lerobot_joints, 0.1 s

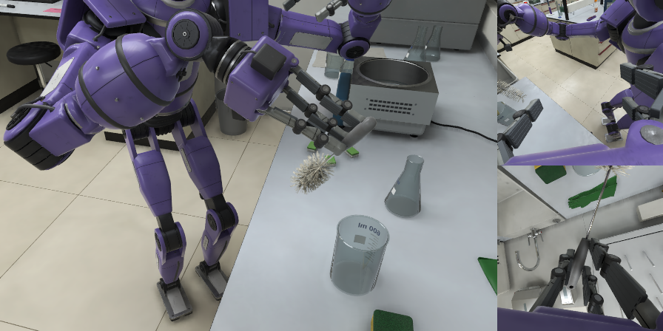R joints 92 55 -28 102 -122 64 -129, 757 -27 1204, 74 51 -43, -35 85 40, 22. L joints 40 73 47 123 -34 94 -17, 327 215 1249, -3 -87 -49, -99 -2 10, 128. Torso joints 400. Camera 1119 -385 1501, -70 41 -58, 51 86 0
{"right_j1.pos": 92.1, "right_j2.pos": 55.3, "right_j3.pos": -28.1, "right_j4.pos": 102.4, "right_j5.pos": -122.1, "right_j6.pos": 64.3, "right_j7.pos": -129.4, "right_grip.pos": 17, "left_j1.pos": 39.6, "left_j2.pos": 73.3, "left_j3.pos": 47.4, "left_j4.pos": 122.8, "left_j5.pos": -33.8, "left_j6.pos": 94.5, "left_j7.pos": -16.6, "left_grip.pos": 100, "t1.pos": 399.5}

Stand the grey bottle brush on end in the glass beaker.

{"right_j1.pos": 92.3, "right_j2.pos": 54.6, "right_j3.pos": -28.5, "right_j4.pos": 103.5, "right_j5.pos": -125.2, "right_j6.pos": 58.8, "right_j7.pos": -134.1, "right_grip.pos": 0, "left_j1.pos": 39.5, "left_j2.pos": 73.3, "left_j3.pos": 47.4, "left_j4.pos": 122.8, "left_j5.pos": -33.8, "left_j6.pos": 94.4, "left_j7.pos": -16.6, "left_grip.pos": 100, "t1.pos": 399.5}
